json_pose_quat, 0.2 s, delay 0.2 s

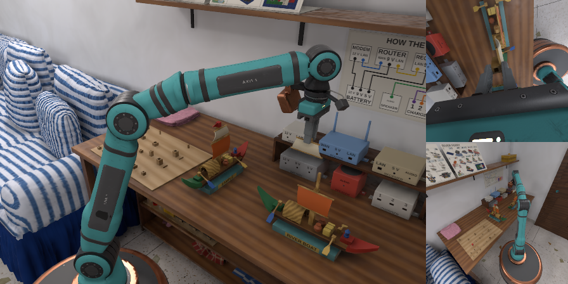R 546 -528 1131, -2 1 -100, -100 -5 1, 19. Base. Camera -299 -938 1609, 63 61 -48, 69 -73 -1
{"arm": {"position": [0.546, -0.528, 1.131], "rotation": [0.003, 0.724, -0.690, -0.007], "gripper": 0.019}, "base": [0.000, 0.000, 0.000]}

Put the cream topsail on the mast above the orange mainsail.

{"arm": {"position": [0.532, -0.585, 1.114], "rotation": [0.007, 0.724, -0.689, -0.007], "gripper": 0.000}}
